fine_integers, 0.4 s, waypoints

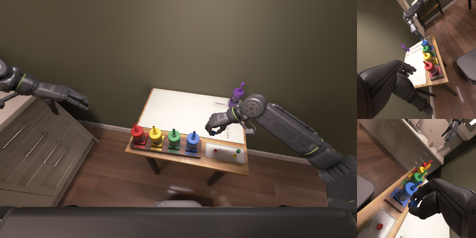R 419 -153 1035, 0 -1 -100, 12 99 -1, 11, tips 12 26 104, 21 49 106, 6 50 105, -8 34 48, -18 34 44. L 437 391 1168, 0 1 -100, -26 97 1, 81, tips 13 10 103, 18 -89 104, 3 -90 105, -11 -90 102, -24 -88 86. Base. Head 0 55. Camera 125 1 1558, 57 0 -82, 0 -100 0
41894,-15260,103469,-1895,-31321,177,1121,1244,2566,10412,2108,4872,10585,555,5022,10493,-822,3418,4811,-1810,3444,4355,43716,39071,116765,-4132,31095,96,8060,1265,1037,10330,1773,-8906,10425,337,-8955,10524,-1054,-9011,10210,-2366,-8789,8573,0,0,0,4,9601

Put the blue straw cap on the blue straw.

42102,-7004,106062,-1889,-31311,77,0,1428,4099,9968,1853,4055,10249,492,4409,10250,-824,3498,4730,-1805,3522,4273,43709,39111,116744,-4135,31104,68,8060,1266,1037,10330,1773,-8906,10425,337,-8955,10524,-1054,-9011,10210,-2367,-8789,8573,7,5,0,8,9601
